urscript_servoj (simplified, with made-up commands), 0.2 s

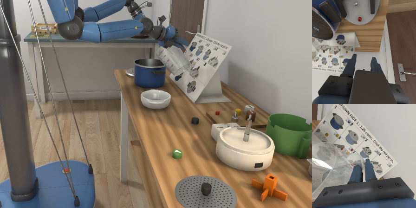R joints -16 9 88 -9 -29 138, 680 -63 245, 91 18 -38, 41 -55 72, 13. L joints 20 10 102 22 -81 145, 596 318 241, 59 -18 -79, 30 95 0, 45. Torso joints 839. Base. Camera 226 -1372 488, 23 90 -37, 97 -22 5
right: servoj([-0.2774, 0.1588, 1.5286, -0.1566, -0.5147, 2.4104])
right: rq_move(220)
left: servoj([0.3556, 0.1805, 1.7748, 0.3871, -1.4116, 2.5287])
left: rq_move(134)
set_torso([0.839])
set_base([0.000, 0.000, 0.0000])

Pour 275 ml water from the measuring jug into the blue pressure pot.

right: servoj([-0.2347, 0.1833, 1.5210, 0.0117, -0.5821, 2.3546])
right: rq_move(255)
set_base([0.000, 0.000, -0.0001])
